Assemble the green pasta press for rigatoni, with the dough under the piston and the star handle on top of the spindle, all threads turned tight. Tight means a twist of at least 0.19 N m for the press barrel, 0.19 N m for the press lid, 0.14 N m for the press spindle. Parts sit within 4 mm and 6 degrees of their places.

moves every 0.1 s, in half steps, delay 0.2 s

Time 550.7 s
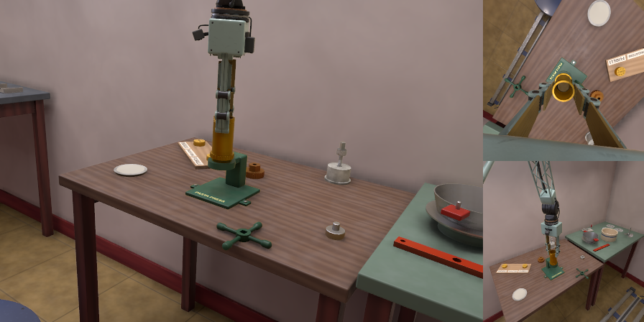C518 R491560506500600500510500600053e430375502

R500500500500550500500
R500500500500568500500
R500500500500576500500
R500500500500580500500
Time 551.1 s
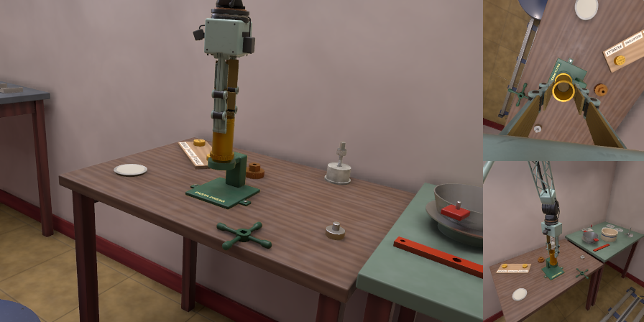C518 R491560506500600500535500594053e430375502

R500500500501580502500
R500500500501580502500
R501500502500580500500
R501500502497578499500
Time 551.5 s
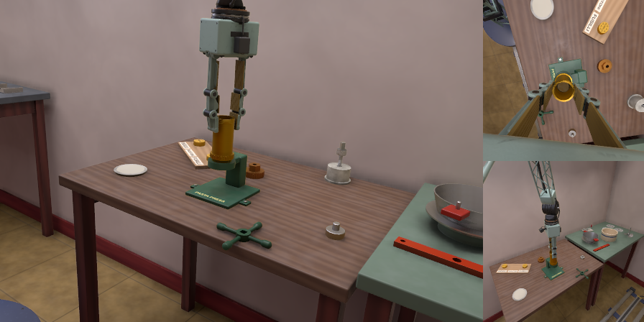C518 R491560506500600500583500556053e430375502

R501500502498578501500
R501500502500580500500
R500500500502580499500
R500500500502578499500
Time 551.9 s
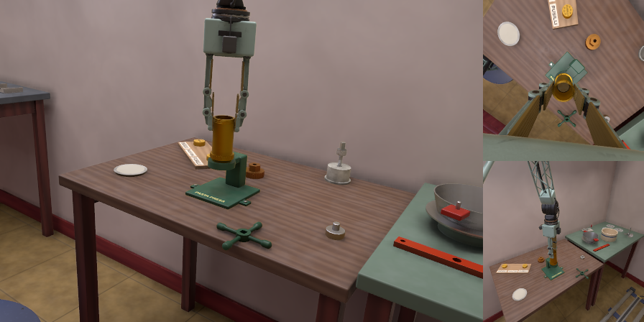C518 R491560506499600499600501498053e430375502

R500500500502578499500
R500500500500580500500
R500500500498580501500
R500500500498578501500
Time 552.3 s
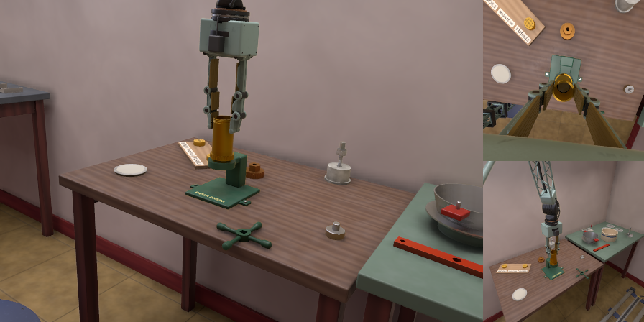C518 R491561506500600501580501441052e430375501

R500500500500580500500
R500500500499580498500
R500500500499580498500
R500500500500580500500
